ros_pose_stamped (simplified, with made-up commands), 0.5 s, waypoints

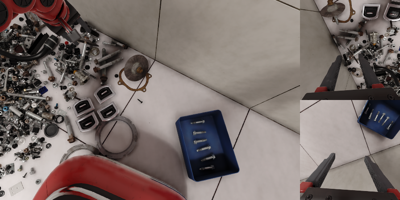R 448 -396 288, 8 -5 -100, 59 81 0, 80. L 580 331 219, 26 3 -96, -89 39 -23, 45. Camera 319 -5 728, 28 9 -96, 38 -92 2
right_pose: {position: {x: 0.4483, y: -0.3961, z: 0.2879}, orientation: {x: 0.310, y: 0.950, z: -0.013, w: 0.048}}
right_gripper: {position: 0.0800}
left_pose: {position: {x: 0.5800, y: 0.3309, z: 0.2186}, orientation: {x: -0.550, y: 0.825, z: -0.061, w: 0.118}}
left_gripper: {position: 0.0450}

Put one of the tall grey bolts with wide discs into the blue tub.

right_pose: {position: {x: 0.4481, y: -0.3958, z: 0.2879}, orientation: {x: 0.309, y: 0.950, z: -0.013, w: 0.048}}
left_pose: {position: {x: 0.6028, y: 0.4009, z: 0.1839}, orientation: {x: -0.734, y: 0.650, z: -0.131, w: 0.147}}
